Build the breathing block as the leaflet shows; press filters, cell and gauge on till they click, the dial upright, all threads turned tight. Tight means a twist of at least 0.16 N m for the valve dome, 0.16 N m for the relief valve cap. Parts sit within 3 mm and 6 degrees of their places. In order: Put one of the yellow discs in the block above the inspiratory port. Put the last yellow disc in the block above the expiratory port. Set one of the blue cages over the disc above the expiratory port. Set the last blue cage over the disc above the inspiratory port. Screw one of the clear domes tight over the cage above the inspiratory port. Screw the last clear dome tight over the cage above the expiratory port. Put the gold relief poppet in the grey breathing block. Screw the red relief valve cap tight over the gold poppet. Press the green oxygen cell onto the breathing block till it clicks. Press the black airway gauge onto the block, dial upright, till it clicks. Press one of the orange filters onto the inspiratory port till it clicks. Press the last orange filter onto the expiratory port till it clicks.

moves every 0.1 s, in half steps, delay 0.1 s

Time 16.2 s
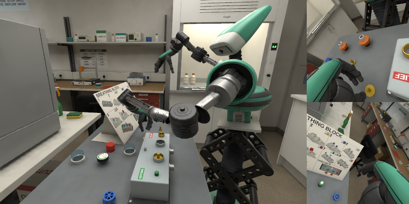C516 R515521499500600500412500548096t515488623i521606624m504606625r487607622l472604602e584494555 L487596442500600500425500434020t515471625i524436626m506436626r490460566l479461560e524552371

L500532500t500496500i500504500m500504500
L500522500t500494500i500506500m500506500
L500514500t500494500i500506500m500506500
L500506500t500494500i499506500m500506500
L500502500t500495500i499506500m500506500
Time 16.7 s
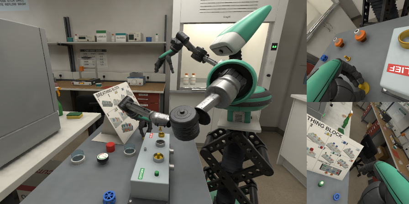C516 R515521499500600500412500548096t515488623i521606624m504606625r487607622l472604602e584494555 L487603442500600500425500434010t515466625i524441626m506441626r490460566l479461560e525555372

Lt500495500i500506500m500506500
Lt500498499i500502499m500502499
Lt501494498i499503499m500502498r500499498l500499498
Li499501499r500500497l500500497
Lt501493498i499503499m500504498r500500497
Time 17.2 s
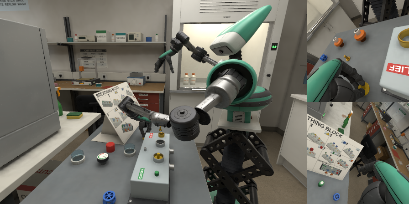C516 R515521499500600500412500548096t515488623i521606624m504606625r487607622l472604602e584494555 L487604442500600500425500434002t515463625i524446626m506445626r490460566l479461559e525555372

Lr500500497l500500498
hold
hold
L500472498t500494498r500499498l500499498
L503444495
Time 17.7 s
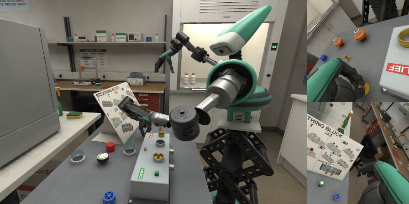C516 R515521499500600500412500548096t515488623i521606624m504606625r487607622l472604602e584494555 L487604442500600500425500434002t515462625i524446626m506446626r490460562l479461556e525555372

L507414483
L515404466500500498500
L522404439500498498500
L534418415
L541440398501496496500
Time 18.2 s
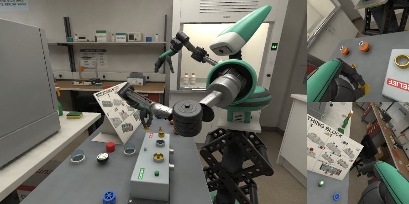C516 R515521499500600500412500548096t515488623i521606624m504606625r487607622l472604602e584494555 L489585435500600500426500433001t515462624i524446626m506446626r490459560l478460554e527546365

L545456389
L548474385501496496500e581336441
L545484387e582344466
L541496400501496496500
L533506417
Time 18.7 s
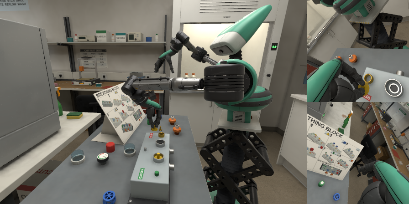C516 R515520499500600500412500548096t515488623i521606624m504606625r487607622l472604602e584494555 L500574409501600501427501432001t515462624i524446626m506446626r490459560l478460554e545513348

L522516443
L513522466
L505518485
L501508494498498500500
hold
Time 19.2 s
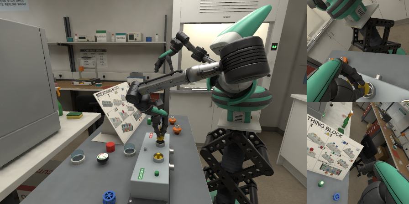C516 R515521499500600500412500548096t515488623i521606624m504606625r487607622l472604602e584494555 L505578395503600501428503431001t515462624i524446626m506446626r490459560l478460554e553503347

hold
hold
L502504502
L504508503
L504510503
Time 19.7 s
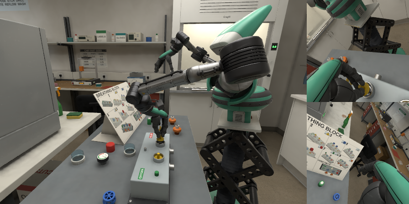C516 R515521499500600500412500548096t515488623i521606624m504606625r487607622l472604602e584494555 L505578395503600500428502430001t515462624i524446626m506446626r490459560l478460554e553503347

L502510500
L500512500
L500512500
L500512500
L500512500
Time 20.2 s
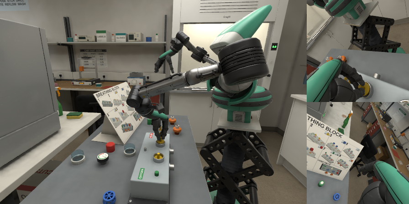C516 R515521499500600500412500548096t515488623i521606624m504606625r487607622l472604602e584494555 L505581396503600500428502430001t515462624i524446626m506446626r490459560l478460554e552504347

L500512500
L500510500
hold
hold
hold
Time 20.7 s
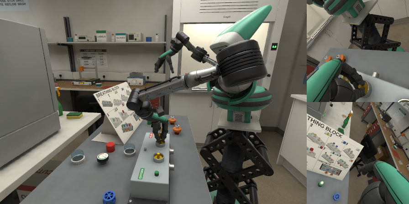C516 R515521499500600500412500548096t515488623i521606624m504606625r487607622l472604602e584494555 L505584395503600500428502430001t515462624i524446626m506446626r490459560l478460554e551505347

Lt500496499i500502499m500502499
Lt500499500i500501500m500501500
Lt500501500i500499500m500499500
Lt500501500i500498500m500498500
Lt500502500i500497500m500498500
Lt500503500i500497500m500497500
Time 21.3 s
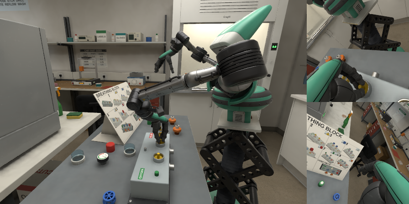C516 R515521499500600500412500548096t515488623i521606624m504606625r487607622l472604602e584494555 L505584395503600500428502430004t515464625i524444626m506444626r490459560l478460554e551505347

Lt500505500i499495500m500495500r500500502l500500501
Lt500503500i500496500r500501503l500501503
Lt500501500l501502503
Lr500500502l501501503
L500488502t500503500i500497500m500497500r500500502
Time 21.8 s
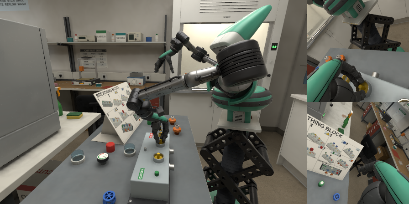C516 R515521499500600500412500548096t515488623i521606624m504606625r487607622l472604602e584494555 L505584395503600500428502430014t515468625i524439626m506439626r490460563l479461557e551505347

L501464506t500508500i500492500m500492500r500500502
L501444525t500514500i500487500m500487500r500500502l500500501
L501446566500502500500t500514500i500486500m500486500l500500501
L504462603
L505482627500502500500
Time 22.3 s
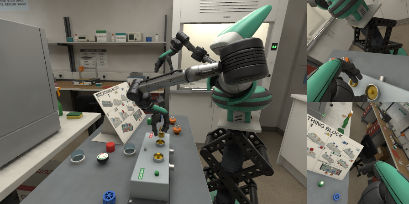C516 R515520499500600500412500548096t515488623i521606624m504606625r487607622l472604602e584494555 L505575401503600500428502431039t515480625i524426626m507426626r490460566l479461559e552504347

L503496635
L503506637502502502500
L503510635
L505514638502502502500
L504516640
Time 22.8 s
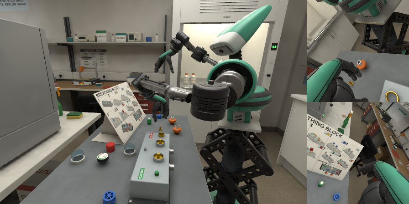C516 R515521499500600500412500548096t515488623i521606624m504606625r487607622l472604602e584494555 L506574434502600500427502432048t515484625i524422626m507421626r490460566l479461559e535533354

L504520640500502502500
L505520638
L507524636
L507526636502502502500
L506528634
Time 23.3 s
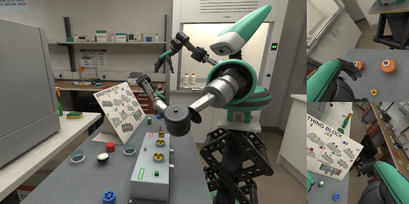C516 R515521499500600500412500548096t515488623i521606624m504606625r487607622l472604602e584494555 L508579468502600500426501432048t515484625i524422626m507421626r490460566l479461559e519556383

L506528634
L504530633502500502500
L503530627
L504528609502502502500
L502526590
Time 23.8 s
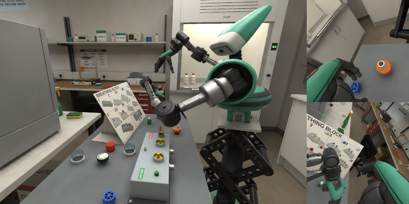C516 R515521499500600500412500548096t515488623i521606624m504606625r487607622l472604602e584494555 L509586501501600500426501433048t515484625i524422626m507421626r490460566l479461559e515561414

L500522569
L501518547502500502500
L500510522
hold
hold
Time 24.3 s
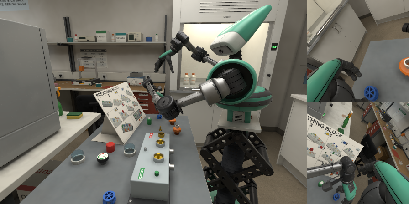C516 R515521499500600500412500548096t515488623i521606624m504606625r487607622l472604602e584494555 L510590517500600500425500434048t515484625i524422626m507421626r490460566l479461559e517559428

L500500498500500500500
L500502500
L498512500
L495528497
L495542495
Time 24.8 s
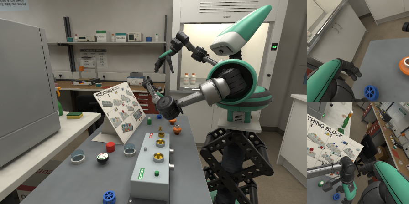C516 R515521499500600500412500548096t515488623i521606624m504606625r487607622l472604602e584494555 L509591517500600500425500434048t515484625i524422626m507421626r490460566l479461559e517560428

L496546497
L498542500
L500536500t500496500i500503500m500503500e503506496
L502526500t500493500i500506500m500506500
L500516500i500506500
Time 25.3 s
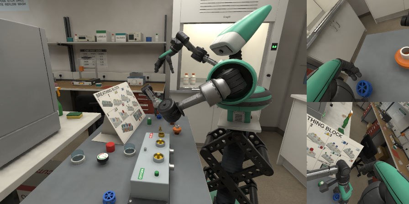C516 R515521499500600500412500548096t515488623i521606624m504606625r487607622l472604602e584494555 L509601517500600500425500434047t515484625i524422626m506422626r490460566l479461559e518563427

L500508500t500495500i500507500m500506500
Lt500495500i500507500m500506500
Lt500495500i500507500m500506500
Lt500499499i500503499m500502499
Lt501491498i499505498m500504498r500500499
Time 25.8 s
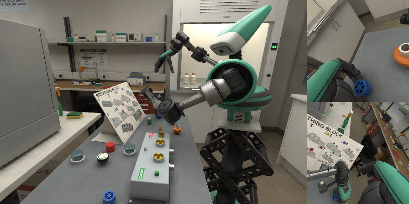C516 R515521499500600500412500548096t515488623i521606624m504606625r487607622l472604602e584494555 L509604517500600500425500434032t515478625i524431626m507431626r490460566l479461559e518563427

Lt502482495i499508497m500507497r500500497l500500498
Lt503475493i498511497m499510496l501500497
Li498512497r500500497
Lt502478494r500500497l501499497
Lt501483496i499510498m500507498
